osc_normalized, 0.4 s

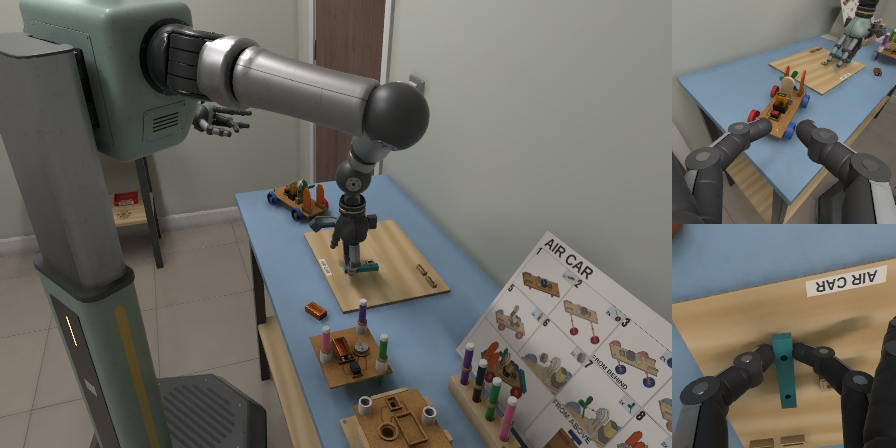R 312 -393 51, 1 0 -100, 66 75 1, 12, tips 0 -16 145, 23 89 140, 0 14 147, -23 91 138. L 478 179 200, 16 -95 -26, -99 -17 0, 19, tips 0 19 145, 23 -103 129, 0 -18 147, -23 -103 129. Base. Camera -479 -930 743, 69 51 -52, 60 -80 2

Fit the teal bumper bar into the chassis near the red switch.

[0.075, 0.171, 0.515, 0.004, 0.001, 0.084, 1.00, 0.000, 0.000, 0.000, 0.000, 0.000, 0.000, 0.000, 0.000, 0.000, 0.000, -0.042, 0.029, -0.004, -0.001, 0.002, 0.000, 0.000, 0.000, 0.69, 0.000, 0.000, 0.000, 0.000, 0.000, 0.000, 0.000, 0.000, 0.000, 0.000, 0.000, 0.000, 0.000, 0.000, 0.000]
